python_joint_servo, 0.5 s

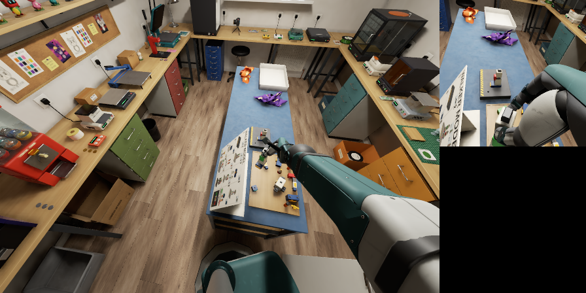R joints -69 13 116 11 43, 223 530 1165, -32 32 -89, 81 58 -8, 12, tips 15 27 124, 15 65 126, 6 44 67. Torso joints 743. Base. Head 77 55. Camera -44 243 1684, 13 56 -82, 98 -22 0
arm.servo_j([-1.211, 0.232, 2.022, 0.186, 0.758])
arm.gripper.move(0.012)
arm.move_thumb(0.015, 0.027, 0.124)
arm.move_index(0.015, 0.065, 0.126)
arm.move_middle(0.006, 0.044, 0.067)
torso.move(0.743)
base.move(0.000, 0.000, 0.000)
head.move(1.349, 0.960)

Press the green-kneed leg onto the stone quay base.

arm.servo_j([-1.389, 0.283, 1.768, 0.392, 0.766])
arm.gripper.move(0.000)
arm.move_thumb(0.015, 0.033, 0.123)
arm.move_index(0.016, 0.060, 0.124)
